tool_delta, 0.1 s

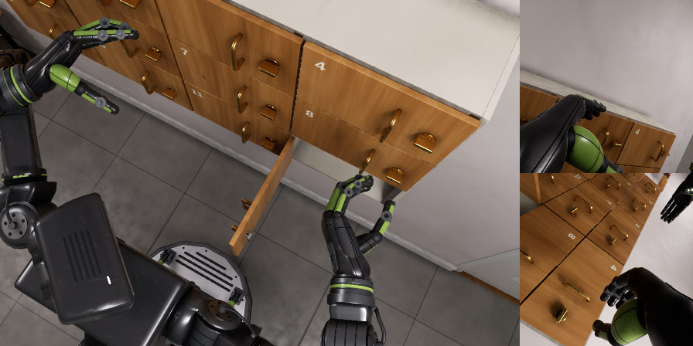R 172 695 176, 69 7 72, -72 5 69, 30, tips 15 24 124, 21 69 125, 4 69 125, -12 70 122, -27 72 109. L -220 630 361, 95 25 -19, -28 42 -86, 96, tips 15 12 123, 21 -106 124, 4 -106 125, -13 -107 122, -28 -104 102. Camera 2163, -1 95 30, 100 1 0

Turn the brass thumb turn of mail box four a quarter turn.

R506497515498490471501t500500500i500501500m500500500r500500500l500500500 L500500500
